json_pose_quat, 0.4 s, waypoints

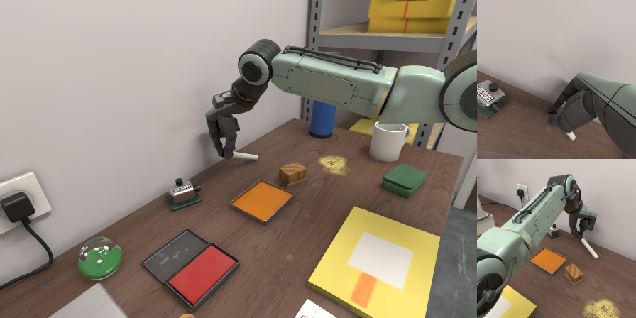R 916 137 873, 0 1 -100, 98 -21 -1, 4, tips 20 40 149, 21 71 150, 8 54 76, -13 52 67. Camera 467 583 1204, 58 -65 -49, -76 -65 -4
{"arm": {"position": [0.916, 0.137, 0.873], "rotation": [0.004, -0.778, -0.628, -0.001], "gripper": 0.004, "thumb": [0.020, 0.040, 0.149], "index": [0.021, 0.071, 0.150], "middle": [0.008, 0.054, 0.076], "ring": [-0.013, 0.052, 0.067]}}

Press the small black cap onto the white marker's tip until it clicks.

{"arm": {"position": [0.921, 0.154, 0.827], "rotation": [0.071, -0.773, -0.624, -0.088], "gripper": 0.000, "thumb": [0.021, 0.049, 0.147], "index": [0.022, 0.063, 0.148], "ring": [-0.013, 0.051, 0.067]}}
